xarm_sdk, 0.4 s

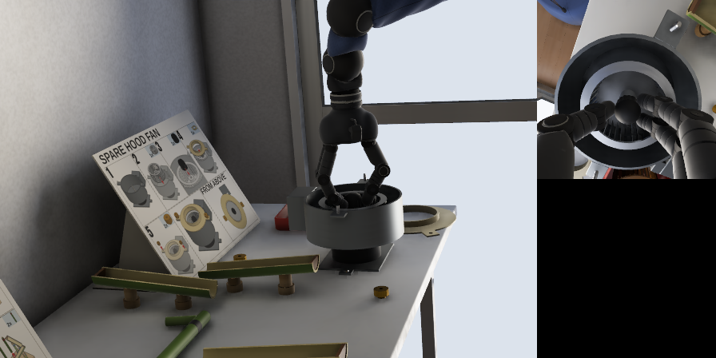R 726 -279 924, -1 0 -100, 85 53 -1, 28, tips 0 -27 177, 15 23 177, -15 25 178. Base. Camera 38 1237 1412, 48 -84 -26, -87 -48 -9
arm.set_servo_cartesian([726.2, -279.3, 923.6, -179.7, -0.1, 121.9])
arm.set_gripper_position(158)
arm.move_thumb(0.0, -26.7, 176.9)
arm.move_index(15.2, 23.4, 177.5)
arm.move_middle(-15.2, 25.0, 178.1)
base.move(0.0, 0.0, 0.0)

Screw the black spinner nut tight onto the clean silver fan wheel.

arm.set_servo_cartesian([727.3, -281.6, 923.6, -179.8, -0.2, 166.6])
arm.set_gripper_position(238)
arm.move_thumb(0.0, -32.7, 176.9)
arm.move_index(15.2, 32.2, 177.6)
arm.move_middle(-15.2, 32.0, 178.1)
base.move(-0.1, 0.0, 0.0)
